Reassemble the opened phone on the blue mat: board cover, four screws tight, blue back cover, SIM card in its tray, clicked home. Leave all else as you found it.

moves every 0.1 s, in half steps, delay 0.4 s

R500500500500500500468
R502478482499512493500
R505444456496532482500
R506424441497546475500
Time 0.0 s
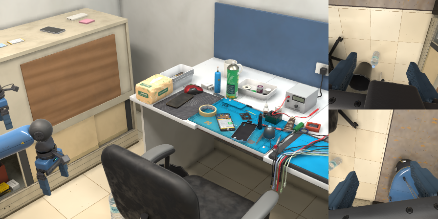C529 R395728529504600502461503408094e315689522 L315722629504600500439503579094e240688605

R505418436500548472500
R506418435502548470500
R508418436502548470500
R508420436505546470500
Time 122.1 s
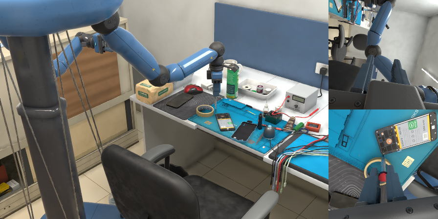C529 R555725688500600500514500401016e487678647 L435668719586501448500400499034e352685678

hold
R500504500
R500510500
R500510500
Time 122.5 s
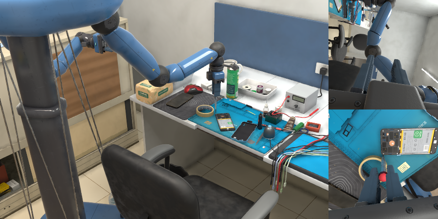C529 R555725687500600500523500403016e487678647 L435668719586501448500400499034e352685678

R499508501499508499500
R500508500500544500500
R501508501500584500500
R501508501500602500500
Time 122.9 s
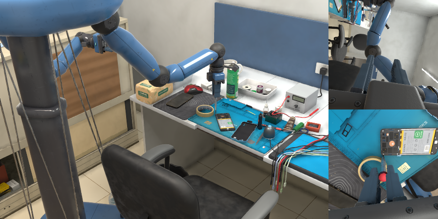C529 R555726687499600500523500403016e487678647 L435668719586501448500400499034e352685678

R501508501500606500500
R501508501500606500500
R501508501500606500500
R501508499500606500500
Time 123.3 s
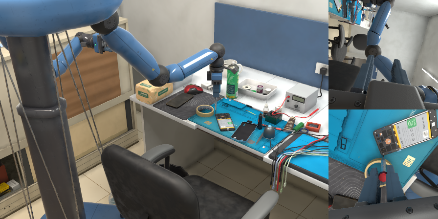C529 R555726688500600500472500404016e487678647 L435668719586501449500400499034e352685678

R501508499500606500500
R501508499500606500500
R501508499500606500500
R501508499500606500500
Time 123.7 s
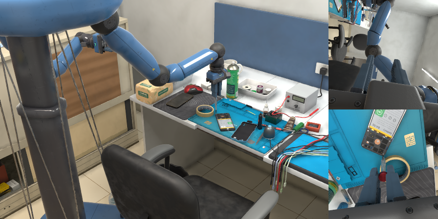C529 R555726688500600500412500453016e487678647 L435668719586501448500400499034e352685678

R500508500500606500500
R500506497501606501500
R500506497501606501500
R503508497500606503500
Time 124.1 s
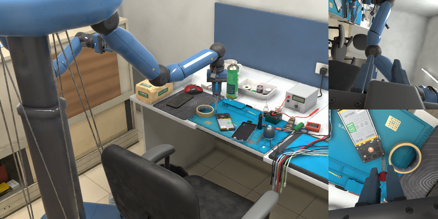C529 R555727688501600500405500531016e487678647 L435668719586501448500400499034e352685678

R500508500499606501500
R497506497500608500500
R497506497500606500500
R497508497501606501500
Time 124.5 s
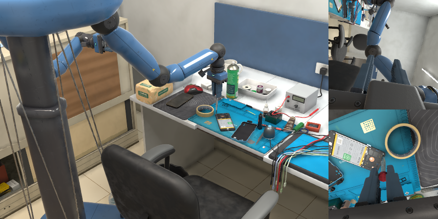C529 R556727687500600500455500590016e487678647 L435668719586501448500400499034e352685678

R497508497501606501500
R497506497501606501500
R500506500500606503500
R499508501499606501500
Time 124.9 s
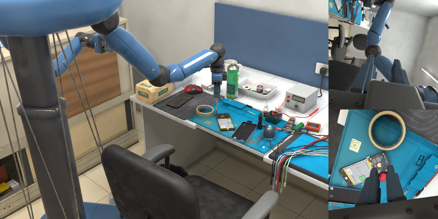C529 R555727687501600500533500594016e487678647 L435668719586501448500400499034e352685678

R497506500500606500500
R494506500501606499500
R497506503500606500500
R499506501501606501500
